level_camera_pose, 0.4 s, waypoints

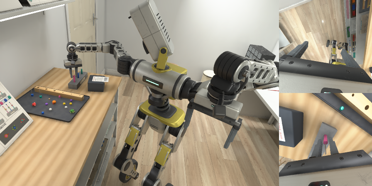R -403 652 1238, 0 100 0, -85 0 -52, 23. L 232 368 418, 0 100 0, -81 0 58, 110. Base. Camera 742, 5 52 85, 99 -10 0
R399663560500600500415500448023 L558592354500600500419500558110 B500500500

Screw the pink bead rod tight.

R399663560500600500488500401023
